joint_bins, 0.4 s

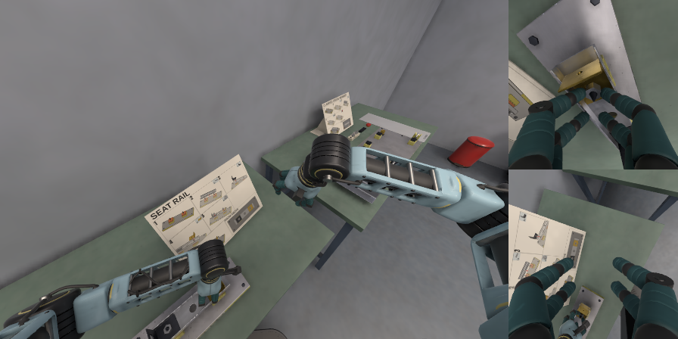R joints 76 52 -71 129 -113 90 15, 452 -135 1200, 40 9 -91, -46 -84 -28, 50, tips 18 -33 131, 19 33 131, -19 33 131, -19 -33 131. L joints 27 35 -72 117 36 -105 82, 282 138 939, -7 23 -97, -99 -17 3, 17, tips 19 16 132, 19 -17 131, -19 -13 131, -19 15 131. Torso joints 890. Base. Camera 136 -5 1595, 73 -4 -68, -6 -100 0

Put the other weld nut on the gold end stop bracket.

128 128 128 128 128 128 128 113 128 128 128 128 128 128 128 128 128 128 128 128 130 129 131 135 132 121 130 57 128 132 128 128 125 128 128 123 128 128 131 128 128 128 128 128
